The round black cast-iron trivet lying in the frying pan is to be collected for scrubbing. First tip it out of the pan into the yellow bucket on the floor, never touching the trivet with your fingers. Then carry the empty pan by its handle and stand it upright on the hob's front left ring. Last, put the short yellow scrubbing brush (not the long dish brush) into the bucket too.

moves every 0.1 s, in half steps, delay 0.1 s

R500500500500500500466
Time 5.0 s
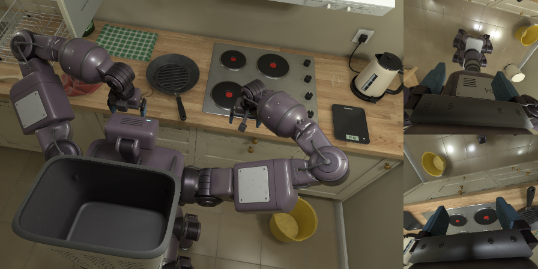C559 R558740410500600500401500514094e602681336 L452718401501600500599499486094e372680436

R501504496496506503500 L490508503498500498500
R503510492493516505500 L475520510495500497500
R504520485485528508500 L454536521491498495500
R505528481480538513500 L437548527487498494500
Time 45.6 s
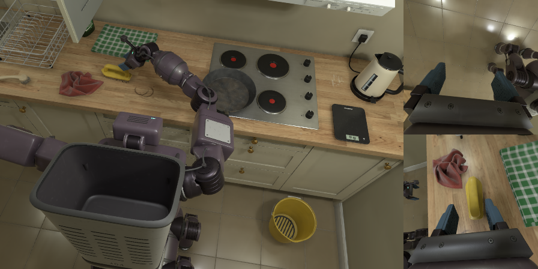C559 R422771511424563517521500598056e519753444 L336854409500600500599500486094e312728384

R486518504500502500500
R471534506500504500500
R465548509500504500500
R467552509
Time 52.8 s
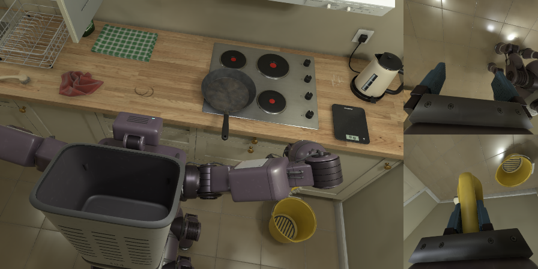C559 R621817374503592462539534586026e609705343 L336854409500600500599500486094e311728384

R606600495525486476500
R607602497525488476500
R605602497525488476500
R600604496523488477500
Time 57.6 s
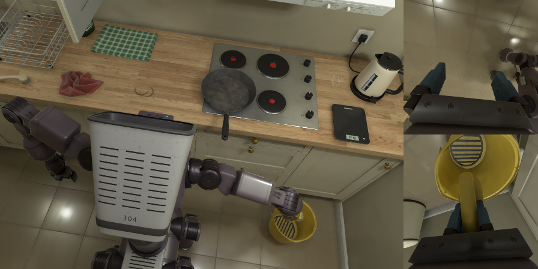C559 R662940375540591495532491594026e614819356 L336896410500600500599500486094e324767431

R500582500
R500582498
R500576500
R500560500
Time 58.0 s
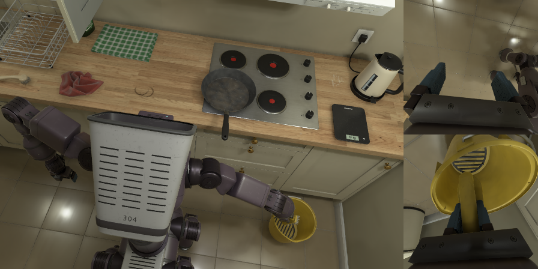C559 R662958375540591494533491594026e605839363 L336896410500600500599500486094e324767431

R502546500
R502538500e462558530
R502528502500500498500 Le500500498
R505520503
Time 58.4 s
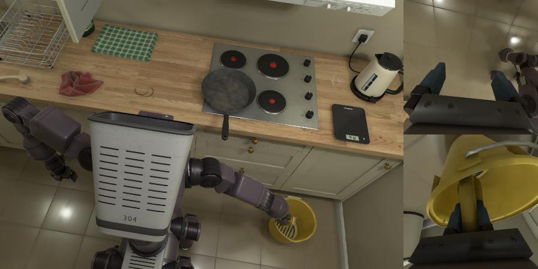C559 R662966375540591494533492594026e597851369 L336896409500600500599500486094e324767431

R505514503
R499514496
hold
hold
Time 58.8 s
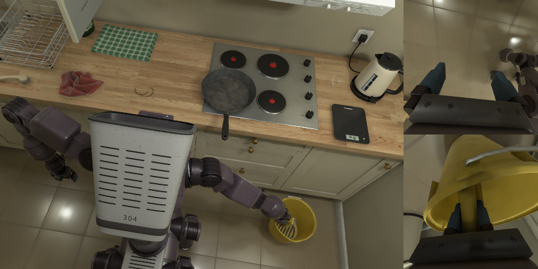C559 R662969375541591494533491594026e590858374 L336896410500600500599500486094e323767431

hold
R500500500500500500530
hold
hold
hold
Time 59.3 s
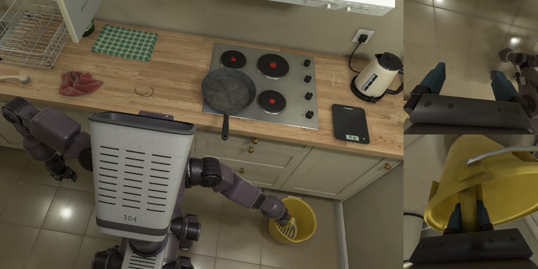C559 R662969375541591494533491594034e590858374 L336896409500600500599500486094e323767431

hold
hold
hold
R505494509
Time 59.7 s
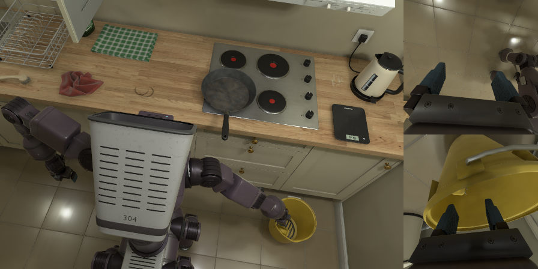C559 R662969375541591494533491594056e590858374 L336896409500600500599500486094e323767431

R505486509500498498500
R497482496500500500500e553446476
R492482485
R495482491
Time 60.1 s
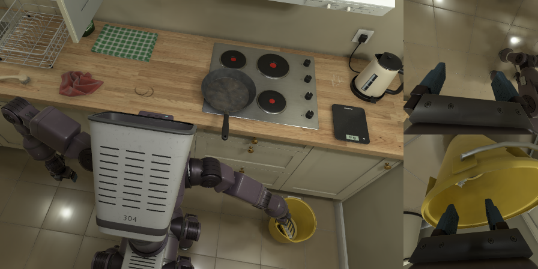C559 R662965375541591494532491594056e598850370 L336896409500600500599500486094e323767431

R498474498
R498462498
R500452500
R498450500 L500500500
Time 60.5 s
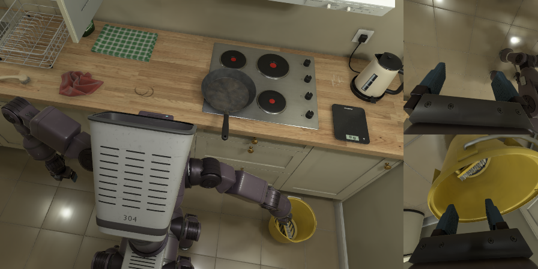C559 R662958375541591494532491594056e606838365 L336896409500600500599500486094e323767431

R494436499
R488418500
R482406501
R472408502
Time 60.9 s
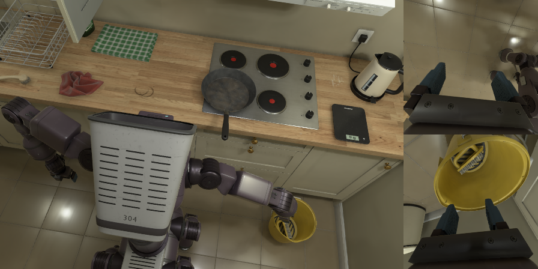C559 R660941375541591495532491594056e614819358 L336896410500600500599500486094e323767431

R468414501
R467420499e521402505
R474436500e516424514
R482456499e510450513
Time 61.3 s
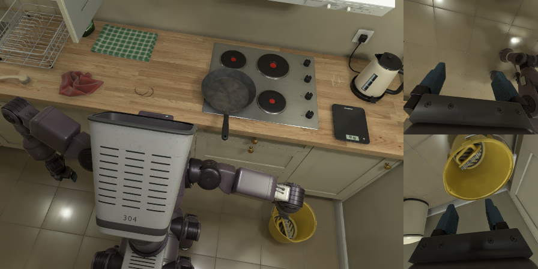C559 R653924375542591495532491594056e619799358 L336896409500600500599500486094e323767431

R492480497e503472506
R498492500e500488500
hold
hold
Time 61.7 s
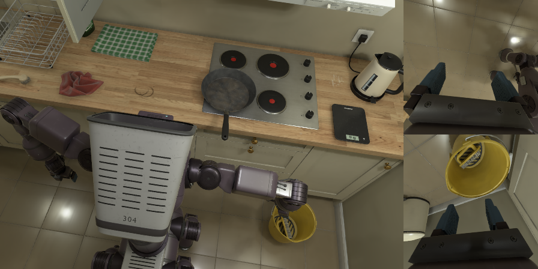C559 R652921375541591495532491594056e619796358 L336896409500600500599500486094e323767430

hold
hold
R502500500
R502500500
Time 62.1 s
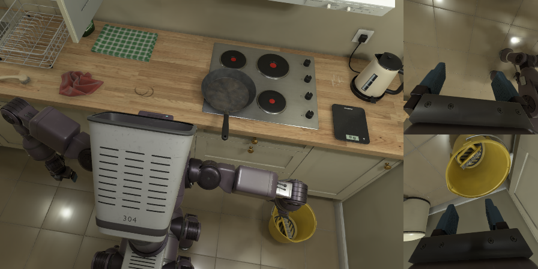C559 R652921375541591495532491594056e619796358 L336896410500600500599500486094e323767430

hold
hold
hold
hold
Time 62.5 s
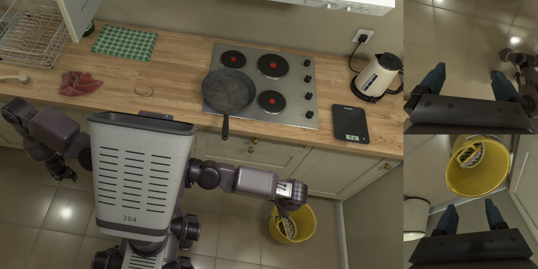C559 R652921375541591495532491594056e619796358 L336896410500600500599500486094e323767430

hold
hold
hold
hold
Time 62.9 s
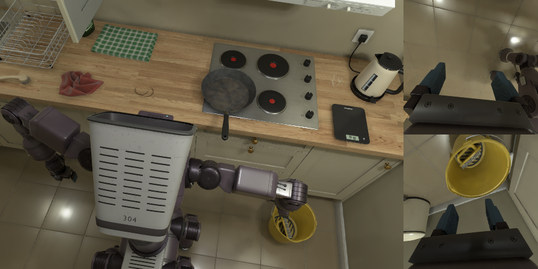C559 R652921375541591495532491594056e619796358 L336896410500600500599500486094e323767430

done
